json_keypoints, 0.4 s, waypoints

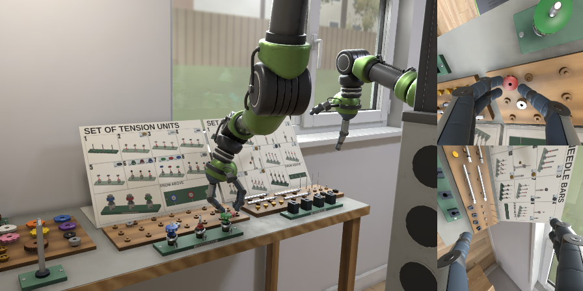R 457 -267 256, 69 -8 -72, 72 4 69, 126, tips 0 -75 146, 12 74 147, -12 74 147. L 468 99 42, -4 -23 -97, 31 92 -23, 24, tips 0 21 145, 12 -20 146, -12 -20 147. Base. Camera -420 669 423, 84 -50 -19, -51 -86 2
{"right": {"points": [373.9, -256.7, 342.2, 403.8, -269.3, 205.5, 509.5, -264.0, 306.2], "thumb": [0.0, -74.9, 145.6], "index": [11.5, 73.7, 146.7], "middle": [-11.5, 73.7, 146.7]}, "left": {"points": [472.9, 126.9, 158.5, 474.3, 119.6, 36.7, 460.7, 79.0, 47.0], "thumb": [0.0, 21.3, 145.4], "index": [11.5, -19.8, 146.3], "middle": [-11.5, -19.9, 146.6]}, "base": [0.0, 0.0, 0.000]}

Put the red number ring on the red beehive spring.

{"right": {"points": [373.9, -256.7, 342.2, 403.9, -269.3, 205.5, 509.5, -264.1, 306.3], "thumb": [0.0, -74.8, 145.6], "index": [11.5, 73.6, 146.8], "middle": [-11.5, 73.6, 146.8]}, "left": {"points": [472.7, 125.4, 153.0, 474.2, 118.1, 31.2, 460.6, 77.5, 41.4], "thumb": [0.0, 21.8, 145.2], "index": [11.5, -19.7, 146.4], "middle": [-11.5, -19.7, 146.7]}, "base": [0.2, -0.1, 0.000]}
